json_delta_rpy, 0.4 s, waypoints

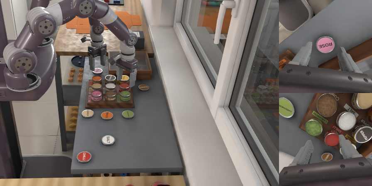R 479 7 97, -1 1 -100, -71 71 1, 70. L 340 253 42, 0 0 -100, 70 71 0, 70. Base. Camera 376 -1296 893, 11 83 -55, 99 -9 6

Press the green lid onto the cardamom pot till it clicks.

{"right": {"position": {"x": 4.8, "y": -135.1, "z": -33.4}, "rotation": {"roll": -0.4, "pitch": 0.1, "yaw": 0.0}}, "left": {"position": {"x": -0.2, "y": 0.0, "z": 0.0}, "rotation": {"roll": 0.0, "pitch": -0.1, "yaw": 0.0}}, "base": {"forward": 0.1, "left": 0.0, "turn_left": 0.0}}
